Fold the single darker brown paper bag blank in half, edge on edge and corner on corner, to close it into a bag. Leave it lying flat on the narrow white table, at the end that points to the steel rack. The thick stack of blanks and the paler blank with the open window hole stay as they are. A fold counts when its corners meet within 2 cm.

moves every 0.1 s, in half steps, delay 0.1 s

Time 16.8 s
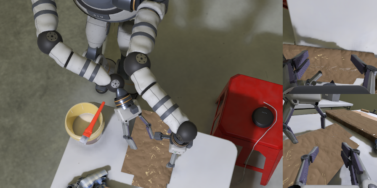C566 R493900386542549424417486446068e413851460 L520903378483598504487502401115e490835429

L493470495
L483452481
L475456451
L478480432
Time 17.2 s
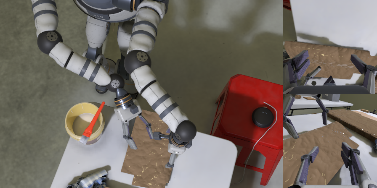C566 R493900386542549424417486446068e413851460 L518896375483598504487502401115e491833429

L491520450
L506548477
L512552491
L513540494
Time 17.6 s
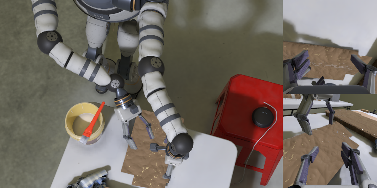C566 R493900386542549424417486446068e413851460 L517902367483598505486502401115e503840427

L508520496
L503502499
L499474504
L499456515e469472504
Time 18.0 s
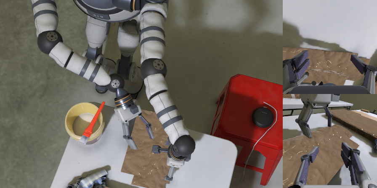C566 R493900386542549424417486446068e413851460 L518902367483598504487502401115e503840427

L505458540
L509478563
L514502578
L516520572
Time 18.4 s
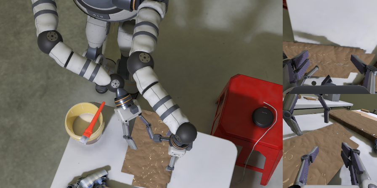C566 R493900386542549424417486446068e413851460 L520897378483598502487500401115e490832430

L514538543
L510542519e495526496
L505532504e502524494
L502516501
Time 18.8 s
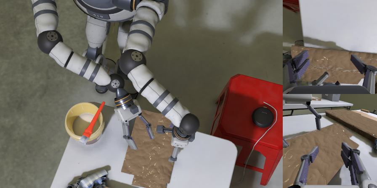C566 R493900386542549424417486446068e413851460 L522903384483598503487501401115e487833430

hold
hold
hold
Le506488500
Le514468503
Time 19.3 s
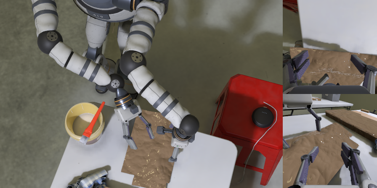C566 R493900386542549424417486446068e413851460 L522904384483598504487501401115e487834430

L500502500e522456504
Le530456507
R501502498 Le532458505
R500480500 Le528468504
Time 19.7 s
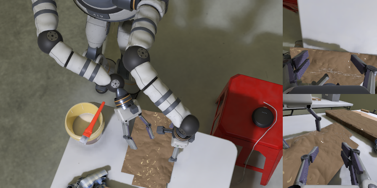C566 R493900386542549424417486446068e413850460 L522904384483598504487501401115e490828431

R500452500 L501504498
R497416503 L498504493
R495394509 L496504488
R491378512 L495502483
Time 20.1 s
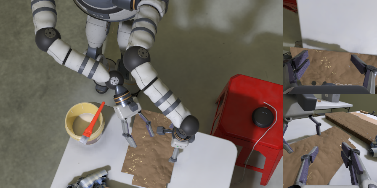C566 R493888386542549424417486446068e410840460 L522904383483598504487501401115e491829430

R489378517 L496500482
R478408532 L497480486
R466448547 L500454494
R459474553 L511422500e532430516
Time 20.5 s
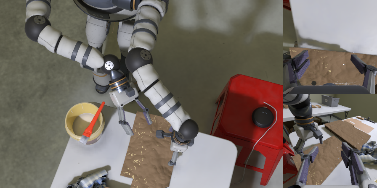C566 R490868392542550424417486446068e402827461 L521902380483598504487502401115e492828430

R459482553 L526404503e543428518
R466486547 L540398502
R471486538 L546404502
R483494524 L544426501
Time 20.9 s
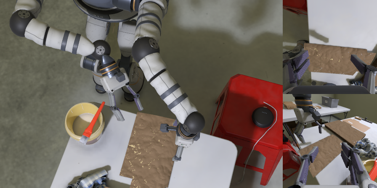C566 R482864402542549424417486446068e393823463 L527883380483598504487501401115e501816434

L540450502
L525474501
hold
hold
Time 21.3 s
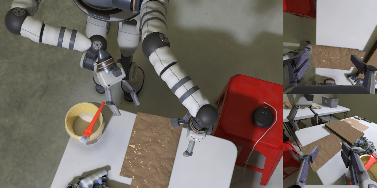C566 R480863404542549424417486446068e392822463 L534874380483598504487502401115e506814434

hold
R500500500
L500500500
hold
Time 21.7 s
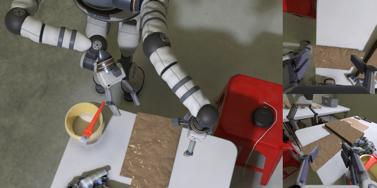C566 R480863404542550424417486446068e392822463 L534874380483598504487502401115e506814434

hold
hold
hold
hold
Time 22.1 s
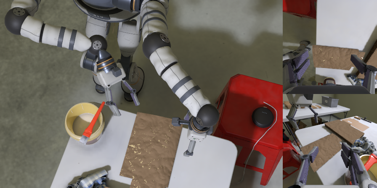C566 R480863404542550424417486446068e392822463 L534874380483598504487502401115e506814434

done
